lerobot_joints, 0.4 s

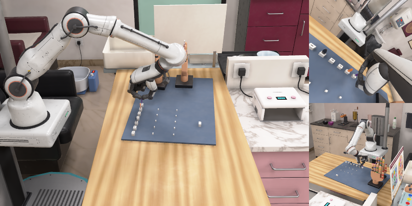R joints -9 41 77 -26 129 142, 540 150 48, -9 23 -97, -99 11 11, 0, tips 25 55 154, 27 74 157, 9 62 92, -14 58 82, -30 58 74. Torso joints 434. Base. Camera 724 -1218 823, -8 86 -50, 100 8 -2
{"j1.pos": -8.7, "j2.pos": 40.7, "j3.pos": 76.8, "j4.pos": -25.7, "j5.pos": 128.9, "j6.pos": 142.3, "grip.pos": 0, "thumb_x.pos": 24.6, "thumb_y.pos": 55.4, "thumb_z.pos": 154.0, "index_x.pos": 26.5, "index_y.pos": 73.8, "index_z.pos": 156.8, "middle_x.pos": 9.5, "middle_y.pos": 62.2, "middle_z.pos": 91.7, "ring_x.pos": -13.6, "ring_y.pos": 58.0, "ring_z.pos": 81.7, "little_x.pos": -30.4, "little_y.pos": 58.2, "little_z.pos": 74.1, "t1.pos": 433.5, "forward.pos": 0.0, "left.pos": 0.0, "turn_left.pos": 0.0}

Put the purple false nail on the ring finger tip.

{"j1.pos": -8.8, "j2.pos": 39.9, "j3.pos": 76.2, "j4.pos": -27.0, "j5.pos": 131.1, "j6.pos": 141.4, "grip.pos": 0, "thumb_x.pos": 25.6, "thumb_y.pos": 65.5, "thumb_z.pos": 148.9, "index_x.pos": 28.6, "index_y.pos": 63.1, "index_z.pos": 150.6, "middle_x.pos": 9.5, "middle_y.pos": 63.2, "middle_z.pos": 88.7, "ring_x.pos": -14.7, "ring_y.pos": 60.0, "ring_z.pos": 79.7, "little_x.pos": -30.4, "little_y.pos": 59.2, "little_z.pos": 72.1, "t1.pos": 433.5, "forward.pos": 0.0, "left.pos": 0.0, "turn_left.pos": 0.0}
